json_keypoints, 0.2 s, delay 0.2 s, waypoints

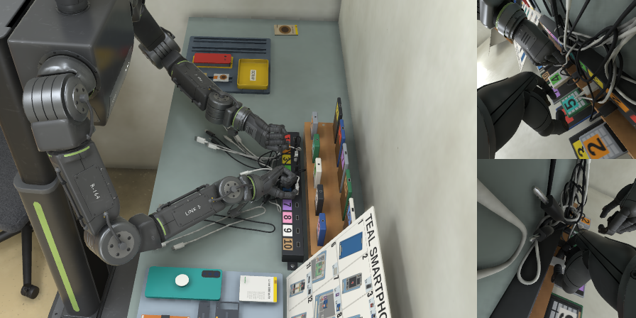R 546 -31 41, 93 -10 -34, 13 99 7, 0, tips 10 34 90, 15 54 92, 5 38 54, -8 35 48, -18 35 43. L 513 96 105, 96 22 -14, -23 97 0, 12, tips 14 -22 91, 14 -57 91, 6 -36 62, -8 -34 56, -18 -33 50. Base. Camera 492 -991 1109, -7 70 -71, 99 11 0
{"right": {"points": [434.2, -18.3, 81.8, 545.1, -40.4, 40.2, 547.7, -20.6, 41.5], "thumb": [9.8, 33.5, 89.6], "index": [14.6, 53.8, 91.8], "middle": [5.4, 37.7, 53.5], "ring": [-8.1, 35.4, 47.6], "little": [-18.3, 34.7, 43.3]}, "left": {"points": [397.1, 68.8, 121.8, 509.1, 111.5, 104.9, 516.5, 79.9, 105.0], "thumb": [13.9, -21.6, 90.7], "index": [14.2, -57.2, 91.5], "middle": [5.6, -36.1, 62.1], "ring": [-8.1, -33.5, 55.7], "little": [-18.2, -32.7, 49.8]}, "base": [0.0, 0.0, 0.000]}

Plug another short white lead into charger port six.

{"right": {"points": [434.3, -18.9, 81.8, 544.3, -47.4, 39.5, 548.6, -12.8, 41.8], "thumb": [15.5, 20.0, 91.0], "index": [14.2, 58.3, 91.7], "middle": [5.5, 36.8, 61.7], "ring": [-8.2, 33.8, 54.2], "little": [-17.8, 33.2, 48.3]}, "left": {"points": [396.9, 68.6, 122.5, 509.0, 111.2, 105.6, 516.3, 79.4, 105.8], "thumb": [13.8, -21.5, 90.7], "index": [14.0, -57.1, 91.5], "middle": [5.6, -36.1, 62.2], "ring": [-8.2, -34.0, 55.6], "little": [-18.1, -33.1, 49.6]}, "base": [0.2, 0.5, 0.000]}
